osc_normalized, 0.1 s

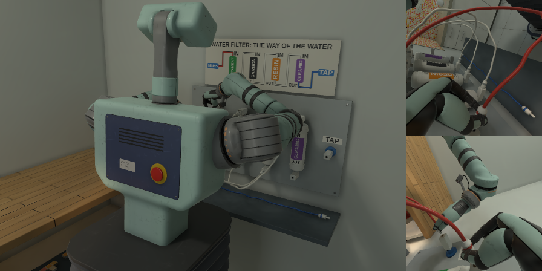R 545 170 1156, 43 27 -86, 1 95 31, 3, tips 13 28 104, 13 49 105, 5 38 53. L 547 284 1035, 44 15 -88, 1 98 17, 4, tips 13 -27 104, 13 -48 105, 6 -38 53. Camera -618 -493 1433, 82 49 -28, 52 -86 1

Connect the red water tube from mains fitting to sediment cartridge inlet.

[0.015, 0.002, 0.001, 0.000, 0.000, 0.000, 1.00, 0.000, 0.000, 0.000, 0.000, 0.000, 0.000, 0.000, 0.000, 0.000, 0.013, -0.006, 0.001, 0.000, 0.000, 0.000, 1.00, 0.000, 0.000, 0.000, 0.000, 0.000, 0.000, 0.000, 0.000, 0.000]
